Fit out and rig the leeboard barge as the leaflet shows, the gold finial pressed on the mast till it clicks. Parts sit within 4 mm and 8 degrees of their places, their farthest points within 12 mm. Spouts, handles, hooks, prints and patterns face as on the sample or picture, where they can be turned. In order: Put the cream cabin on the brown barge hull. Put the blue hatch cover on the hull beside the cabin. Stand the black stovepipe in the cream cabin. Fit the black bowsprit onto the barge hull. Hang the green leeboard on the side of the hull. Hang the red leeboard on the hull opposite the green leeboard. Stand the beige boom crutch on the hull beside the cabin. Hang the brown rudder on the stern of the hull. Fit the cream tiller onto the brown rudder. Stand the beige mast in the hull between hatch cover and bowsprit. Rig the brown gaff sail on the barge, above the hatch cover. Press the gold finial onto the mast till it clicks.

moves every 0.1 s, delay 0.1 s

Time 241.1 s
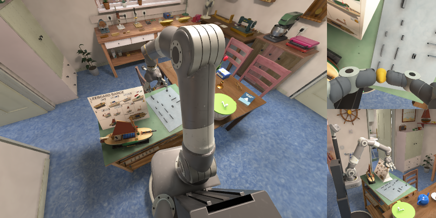C555 R487642397499600501573500568012t500481657i530608670m500515659r470596676e524532314

R492465455
R489477449499501500500
R485489445499501500500
R482496443498501500500
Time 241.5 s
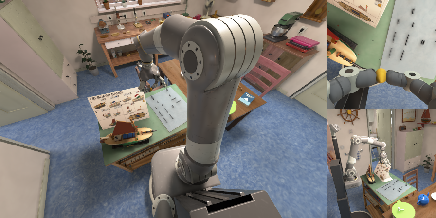C555 R484626377499600500574500567012t500481657i530608670m500515659r470596676e528524295

R478500444498501500500
R475500446498501500500
R469500449498502500500
R463500454
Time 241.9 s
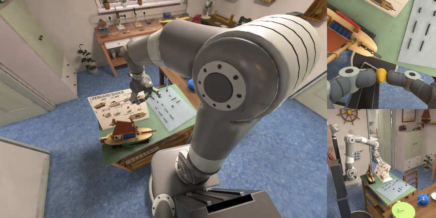C555 R475625353499600499575501566012t500481657i530608670m500515659r470596676e531521280

R462502461499501500500
R467505469499501500500
R480512481
R491516492499500501500
